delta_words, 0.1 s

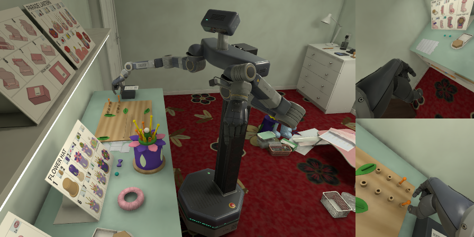R -472 805 1689, 0 100 0, -100 0 -10, 13, tips 15 27 125, 15 67 126, 7 43 74, -10 40 66, -22 39 60. L 185 511 698, 0 100 0, 31 0 95, 26, tips 15 -18 125, 15 -75 126, 6 -44 74, -10 -40 66, -22 -39 60. Base. Camera 1730, 0 53 85, 100 0 0

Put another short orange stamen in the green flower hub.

R left 1 down 18 tipaway 0 close 1t500501500i500500500m500500500r500500500l500500500 L right 0 tipaway 0 open 1t500500500i500500500m500500499r500500500l500500500
